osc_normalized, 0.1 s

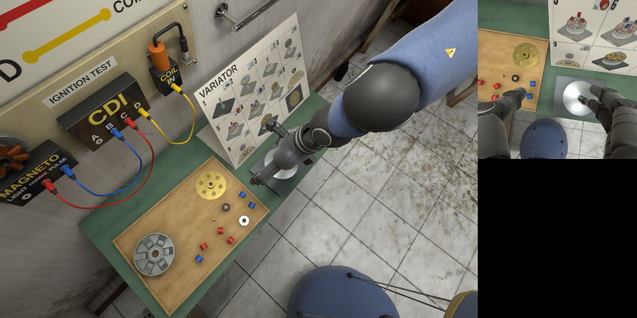R 719 -120 149, 28 6 -96, 3 -100 -5, 116, tips 0 -69 177, 15 70 179, -15 70 179. Base. Camera 643 140 750, 22 -32 -92, -77 -64 4

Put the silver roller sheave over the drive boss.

[0.042, 0.171, 0.003, 0.025, -0.126, 0.121, -0.66, 0.000, 0.000, 0.000, 0.000, 0.000, 0.000, 0.000, 0.000, 0.000, 0.000, 0.000, 0.000]
